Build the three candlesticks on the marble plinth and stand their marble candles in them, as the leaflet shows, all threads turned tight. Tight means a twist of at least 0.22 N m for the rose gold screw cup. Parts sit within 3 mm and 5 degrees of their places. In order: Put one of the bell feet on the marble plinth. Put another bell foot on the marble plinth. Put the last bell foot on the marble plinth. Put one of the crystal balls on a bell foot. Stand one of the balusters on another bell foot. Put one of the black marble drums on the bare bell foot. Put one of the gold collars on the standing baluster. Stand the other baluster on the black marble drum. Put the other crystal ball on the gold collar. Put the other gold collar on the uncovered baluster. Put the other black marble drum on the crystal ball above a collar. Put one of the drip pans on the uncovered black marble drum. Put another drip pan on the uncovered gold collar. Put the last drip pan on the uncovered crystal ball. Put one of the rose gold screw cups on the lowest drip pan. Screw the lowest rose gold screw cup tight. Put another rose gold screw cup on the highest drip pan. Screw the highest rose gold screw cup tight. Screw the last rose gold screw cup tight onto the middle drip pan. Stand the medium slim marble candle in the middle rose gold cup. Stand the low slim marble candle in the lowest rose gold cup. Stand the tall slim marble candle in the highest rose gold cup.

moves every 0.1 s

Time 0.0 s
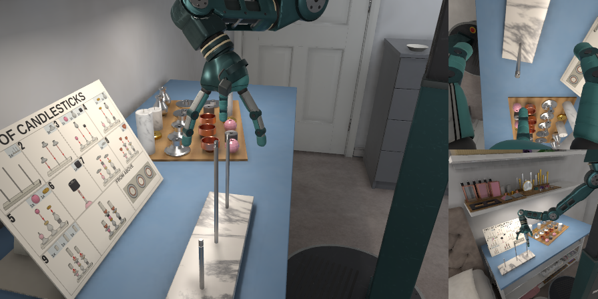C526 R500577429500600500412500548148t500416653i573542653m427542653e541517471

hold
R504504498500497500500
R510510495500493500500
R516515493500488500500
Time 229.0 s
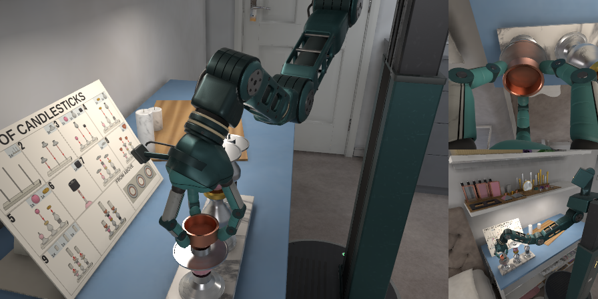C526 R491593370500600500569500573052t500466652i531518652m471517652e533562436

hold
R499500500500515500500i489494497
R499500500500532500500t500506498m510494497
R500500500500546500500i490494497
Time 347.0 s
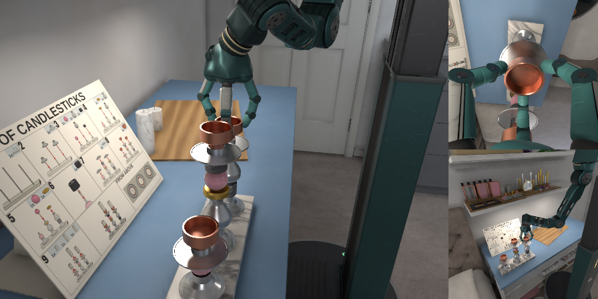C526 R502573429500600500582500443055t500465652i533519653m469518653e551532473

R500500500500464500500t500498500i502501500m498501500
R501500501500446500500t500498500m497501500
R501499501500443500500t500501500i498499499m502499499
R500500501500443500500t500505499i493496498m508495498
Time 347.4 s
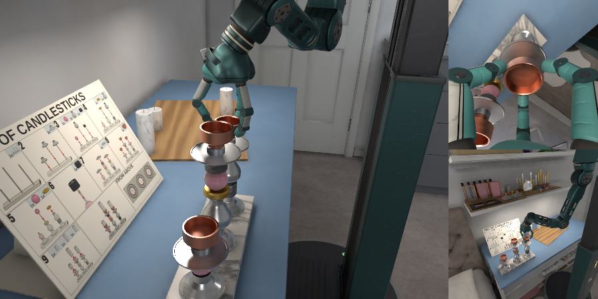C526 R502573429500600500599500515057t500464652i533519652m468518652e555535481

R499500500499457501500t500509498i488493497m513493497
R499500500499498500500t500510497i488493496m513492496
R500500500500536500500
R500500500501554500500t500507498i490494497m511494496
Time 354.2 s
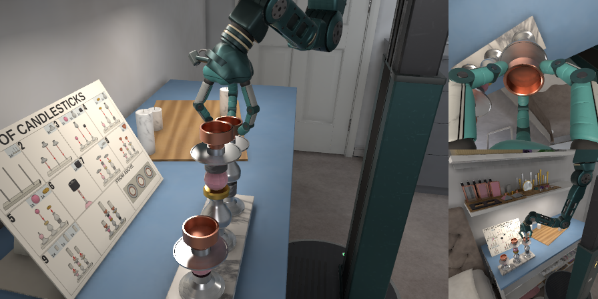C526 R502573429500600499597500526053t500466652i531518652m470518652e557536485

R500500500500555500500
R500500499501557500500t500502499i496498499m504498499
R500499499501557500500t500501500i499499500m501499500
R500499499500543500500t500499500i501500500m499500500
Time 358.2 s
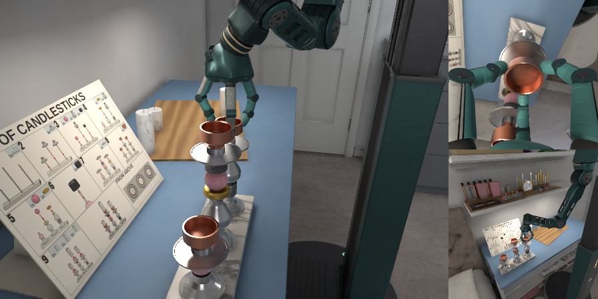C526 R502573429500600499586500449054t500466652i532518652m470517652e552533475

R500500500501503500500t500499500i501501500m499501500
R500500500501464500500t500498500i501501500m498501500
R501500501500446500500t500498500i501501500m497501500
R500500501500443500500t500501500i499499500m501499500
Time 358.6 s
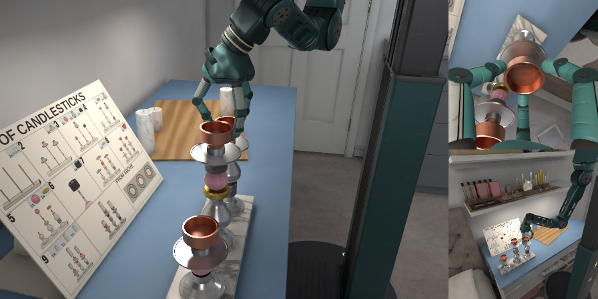C526 R502573429500600500600500495058t500463652i533519652m468518652e554534479

R500500501500444500500t500506499i493496499m507496499
R499500500499458501500t500510498i489493497m512493497
R499500500499498500500t500510497i488493496m513493496
R500500501500536500500t500508498i490494497m511494497
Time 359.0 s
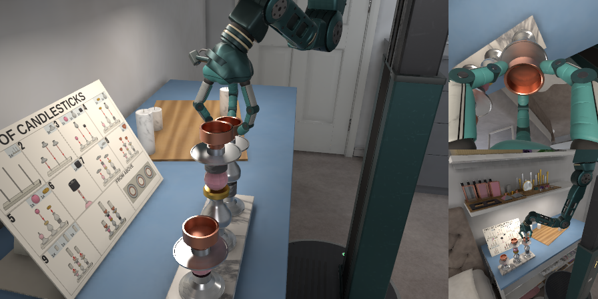C526 R502573429501600499597500526052t500466652i531518652m470517652e556536485

R500500500501554500500t500505498i493496498m508495497
R500500500501557500500t500504499i495497499m505497498
R500500500500557500500t500501500i499499500m501499500
R500499500500543500500t500499500i501500500m499500500
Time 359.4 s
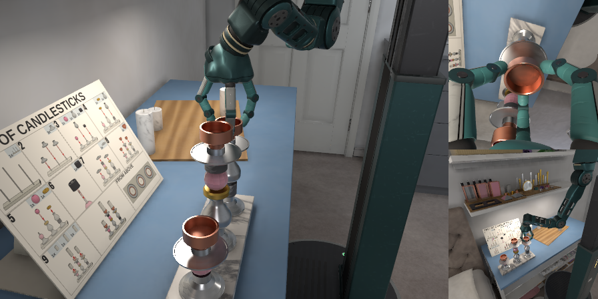C526 R502573429500600499586500449054t500465652i532518652m470517652e552532475

R500500500501502500500t500499500i501501500m499501500
R500500500501464500500t500498500i501501500m498501500
R501500501500446500500t500498500i501501500m497502500
R500499501499443500500t500501500i499499500m501499500
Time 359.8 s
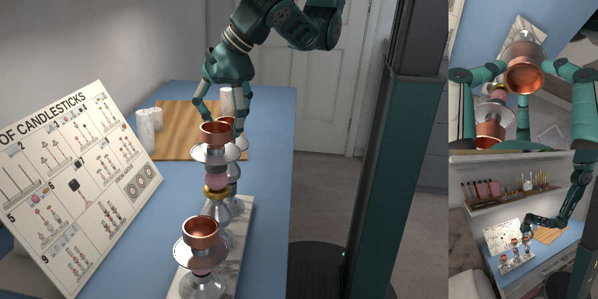C526 R502573429500600500600500495058t500463652i533519652m468519652e554534479

R500500501499444500500t500506499i493496499m507496499
R499500500500458501500t500510498i489493497m512493497
R499500500500498501500t500510497i488493496m513493496
R500500500500535500500t500508498i490494497m511493496
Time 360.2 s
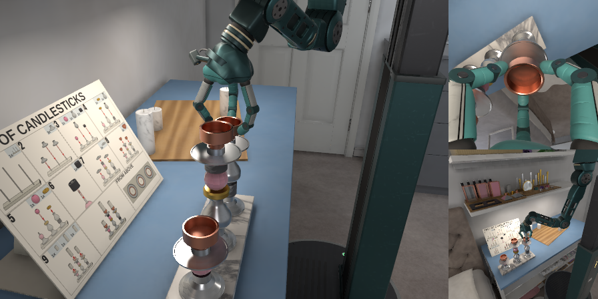C526 R502573429500600500597500526052t500466652i531518652m470517652e556536485

R500500500500554500500t500506498i493496498m509495497
R500500500500557500500t500504499i495497499m505497499
R500500500500557500500t500501500i499499500m501499500
R500500500501544500500t500499500i501500500m499500500
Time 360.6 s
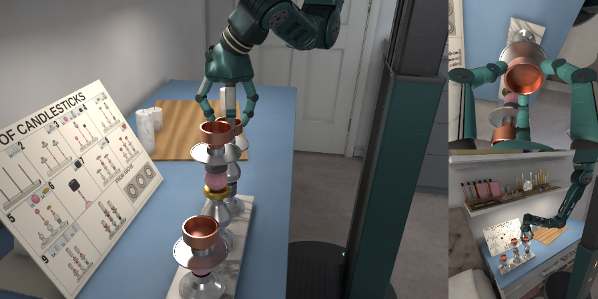C526 R502573429500600499586500449054t500466652i532518652m470517652e552533475

R500500499501503500500t500499500i501501500m499501500
R500500499501464500500t500498500i501501500m498501500
R501500501500446500500t500498500i501501500m497502500
R500499502500443500500t500501500i498499500m501499500
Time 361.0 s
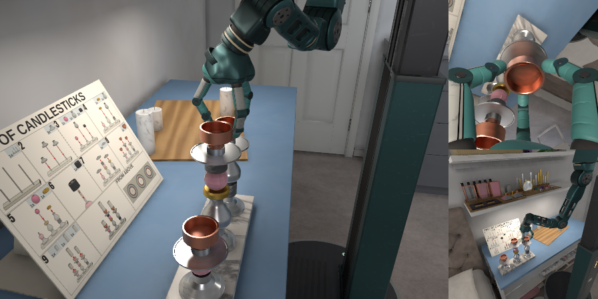C526 R502573429500600500600500495058t500463652i534519652m468519652e554534479

R500500502500444500500t500506499i493496499m507496499
R499500500499451500500t500510498i488493497m513493497
R499500500499471500500t500510497i488493496m513492496
Rt500508498i490494497m511494497
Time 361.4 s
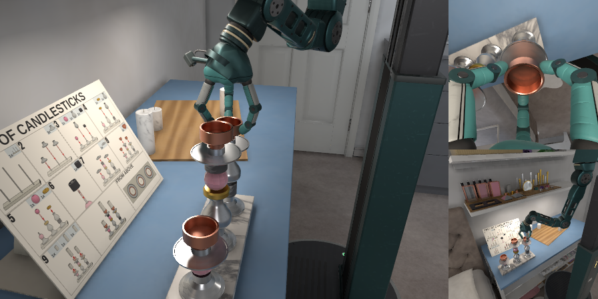C526 R502573429500600500587500549052t500466652i531518652m470517652e557536486

R500500500500499501500t500505498i493496498m508495497
Rt500504499i495497499m507496498
Rt500503499i496498499m506497498
R499500500500507499500
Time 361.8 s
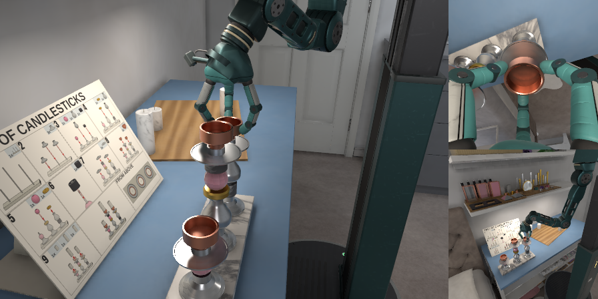C526 R502573429500600500588501548053t500466652i531518652m470517652e557536486

R499500500500527499500i495497499
R500500500500546500500t500505499i494497498m507496498
R500500500501555500500i493496498m508495498
R500500500501556500500t500504499i495498499m505497499
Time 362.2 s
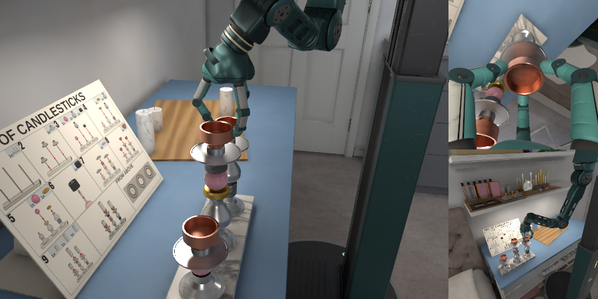C526 R502573429500600500599500486053t500466652i531518652m470517652e555535481

R500500500500557500500t500501500i499500500m501499500
R500500500500543501500t500499500i501500500m499500500
R500500500500502500500t500498500i502501500m498501500
R500500499500464500500t500498500i502501500m498501500
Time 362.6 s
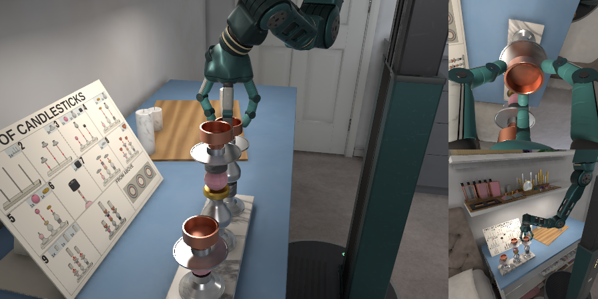C526 R502573429500600500590500455057t500464652i533519652m469518652e552532474

R500500501500446500500t500498500m498501500
R500500501500443500500t500501500i499499500m501499500
R500500501500443500500t500505499i494496499m507496499
R499500500500457501500t500509498i489493497m512493497
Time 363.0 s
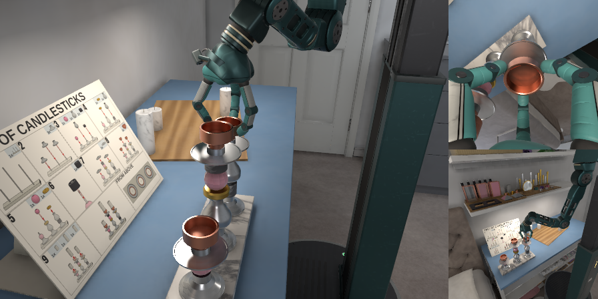C526 R502573429500600500594500533054t500465652i531518652m470517652e556536484

R499500500499498501500t500499500i498499500m499500500
R500500500500536500500t500501500i497499500m504498499
R500500500500554500500t500505499i493496499m508495498
R500500500500558500500t500505499i494497499m507496498
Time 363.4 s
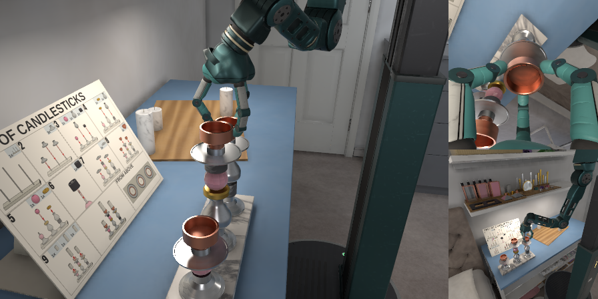C526 R502573429500600499599500486053t500465652i531518652m470517652e555535481

R500500500500557500500t500501500i499499500m501499500
R500500500501543500500t500499500i501501500m498501500
R500500500501502500500t500498500i502501500m498501500
R500500500500464500500t500497500i502501500m497502500
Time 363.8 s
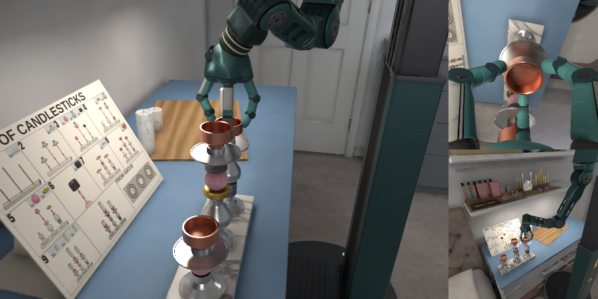C526 R502573429500600500590500456057t500464652i533519652m469518652e552532474

R500500501500446500500
R500499501500443500500t500500501i499500500m501500500
R500499501500444500500t500505499i495497499m506497499
R499500500499458501500t500501500i499500500m501500500
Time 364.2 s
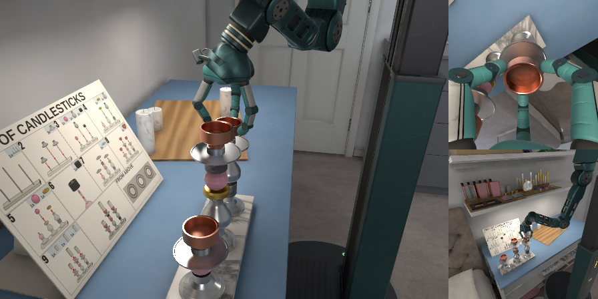C526 R502573429500600500594500533055t500464652i532518652m469518652e556536484

R499500500499498500500t500502500i499499500m501499500
R500500500500535500500t500504499i494497499m505497499
R500500499500554500500t500509498i489494497m511494497
R500500499500557500500t500509497i489493496m512493496
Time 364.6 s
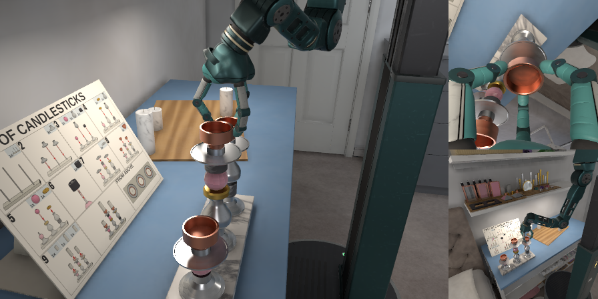C526 R502573429500600499599500486053t500466652i531518652m470517652e555535481

R499500499500557500500t500504499i493496498m506496498
R499500499501543501500t500498500i500500499m499500500
R499499499501503500500t500495500i503502500m496502500
R500500499500465500500t500495500m496503500
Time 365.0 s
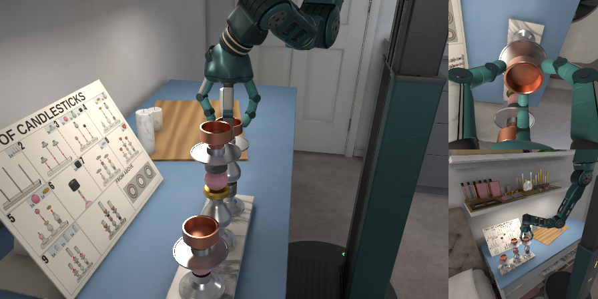C526 R502573429500600500590500456058t500463652i533519652m469518652e552532474

R500500501500447500500t500496500i502501500
R500500502500443500500t500500501m499500500
R500499501500444500500t500504499i496497499m505497499
R500500501500457501500t500508498i491495498m510494498
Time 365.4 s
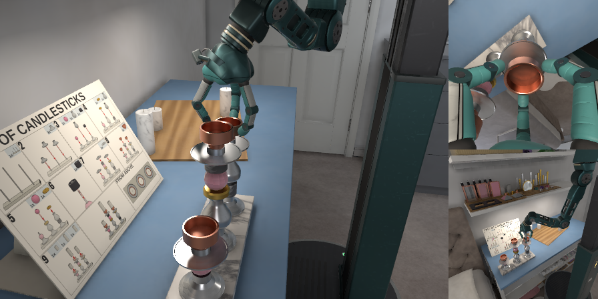C526 R502573429500600500594500533058t500463652i533519652m468518652e556536484

R500500500500498501500t500501500i500500501m500500501
R500500500500536500500t500499501i500500501m500500501
R500500499500554500500t500502500i496498499m505497499
R499500499500557500500t500505499i494496498m507496498
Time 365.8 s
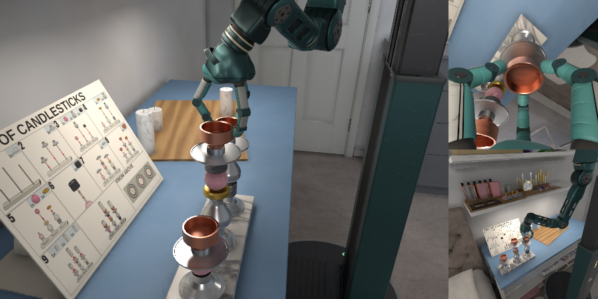C526 R502573429500600500599500486055t500464652i531518652m470517652e555535481

R499500500500557500500t500502499i497498499m503498499
R499500500500543500500t500498500i501500500m498501500
R500499500500502500500t500496501i503502501m496502501
R500500500501464500500m496503501
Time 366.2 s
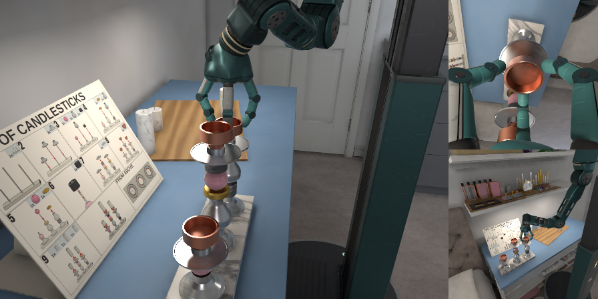C526 R502573429500600500590500456059t500462652i533519652m468518652e552532474

R500500501501446500500
R500500501500443500500t500504500i497498500m502499500
R500500501499444500500t500504499i495497499m505497499
R500500501499458501500t500501500i499499500m501499500
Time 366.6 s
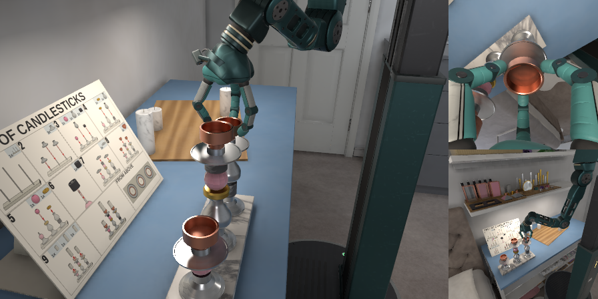C526 R502573429500600500594500533056t500464652i532518652m469518653e556536484

R500500500500498501500t500502499i498499499m502499499
R500500500500536500500t500506499i494496498m506496498
R500500499500554500500t500510497i489493496m512493496
R500500499500557500500i488493497
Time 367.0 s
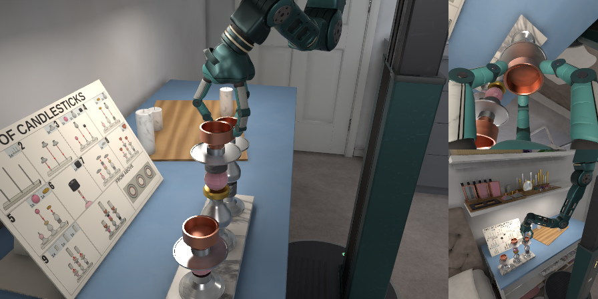C526 R502573429500600500599500486053t500466652i530518652m470517652e555535481

R500499499500557500500t500504499i493496498m507496498
R499499499500543500500t500498500i499500500m499500500
R499499499501503500500t500495501i504502501m496502501
R499499499500465500500t500495501m496502501
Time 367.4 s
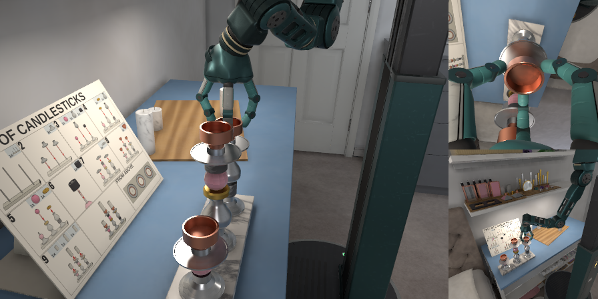C526 R502573429500600500590500456058t500463652i533519653m468518652e552532474

R500500500500447500500t500496500i503502500
R500500502500443500500t500501500i499499500m501499500
R500500502500443500500t500506498i493496498m507496498
R500500501500451501500t500510498i488493497m511493497
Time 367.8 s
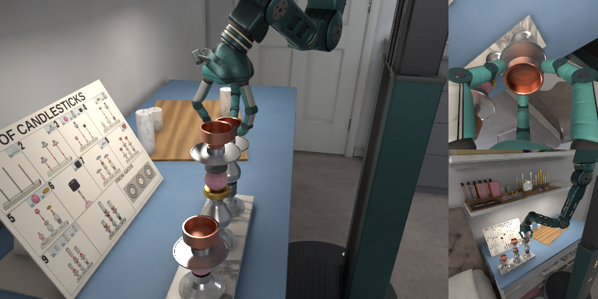C526 R502573429500600500594499534055t500464652i531518652m469518652e556536484

R499500500499471501500t500502500i498499500m502499500
Rt500501500i498499499m503498499
Rt500504499i493496498m508495498
R500500500t500509498i487493496m514492496
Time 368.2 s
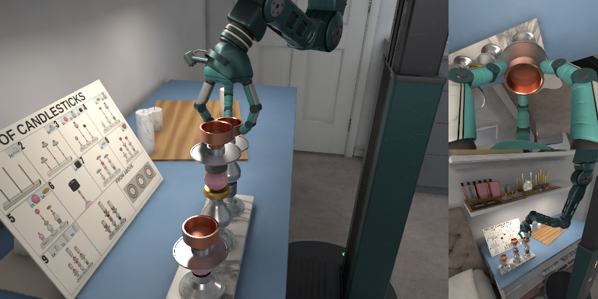C526 R502573429500600499587500549053t500466652i531518652m470517652e557536486

R500500500500507500500t500511497i484491495m517491494
R500500500501527500500t500511496i483491494m517490493
R500500500501546499500t500509497i485492495m515491494
R500500499500555500500t500508497i487493496m514492495
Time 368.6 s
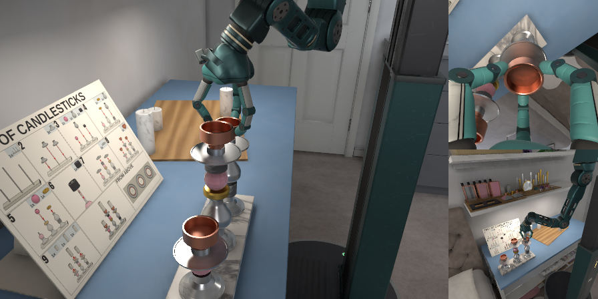C526 R502573429501600500600499506052t500466651i530517652m470517652e556535483

R500500499500557500500t500505499i492495498m509495498
R500500499500557500500t500501500i498499500m502499500
R500500499500543500500t500499500i501500500m499500500
R500500499501502500500t500499500m499501500
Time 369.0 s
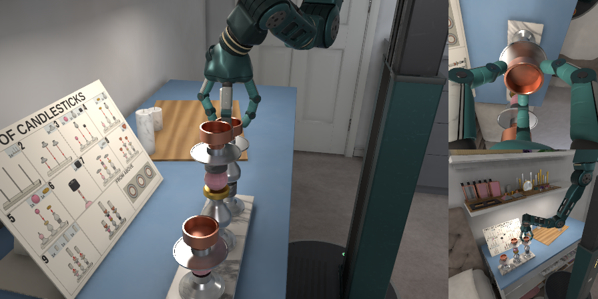C526 R502573429500600499582500443055t500465652i532518652m469518652e551532473

R500500499501464500500t500498500i501501500m498501500
R500500500500446500500i501500500
R500500501499443500500i499500500m501500500
R500500501499443500500t500506499i492495498m508495498
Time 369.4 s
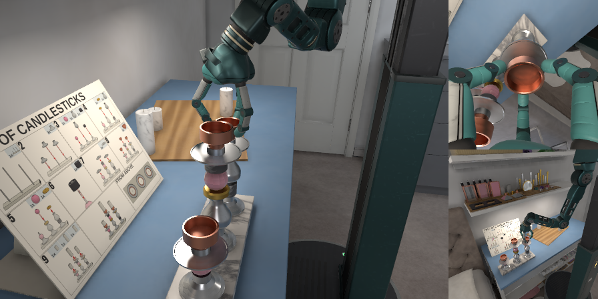C526 R502573429500600500599500515057t500463652i533519652m469518652e555535481

R499500501500458500500t500511497i485491495m515491495
R499500500500498501500t500515496i481489493m518489493
R500500500500536500500t500513496i483490494
R500500500500554500500
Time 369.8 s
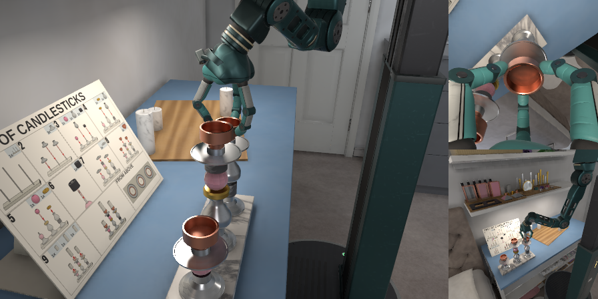C526 R502573429500600500600500507052t500466652i530517652m471517652e556535483

R500500500500557500500
R500499499500558500500
R500499499501551500500
R499499499501530500500
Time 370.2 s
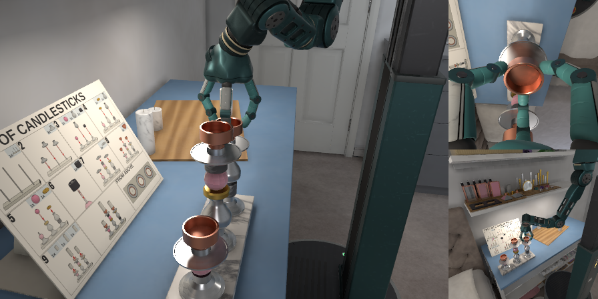C526 R502573429500600500578500438052t500466652i530517652m471517652e551531473

R500499499501511500500
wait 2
Rt500508498i489494497m511493497
Rt500502499i497499499m503498499
Rt500499500i501500500m499500500
Rt500499500i501501500m499501500
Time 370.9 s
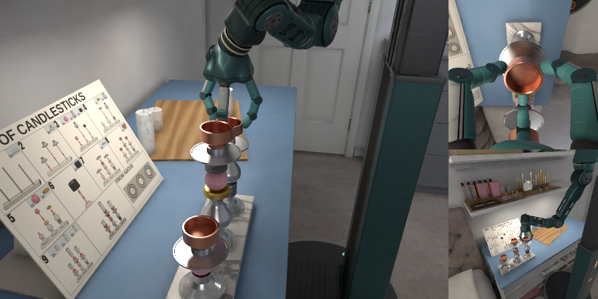C526 R502573429500600500576500435055t500464652i532518652m470517652e550531471

Rt500498500i501501500m498501500
Ri501501500
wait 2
R500500501500493500500
R500500501500473500500
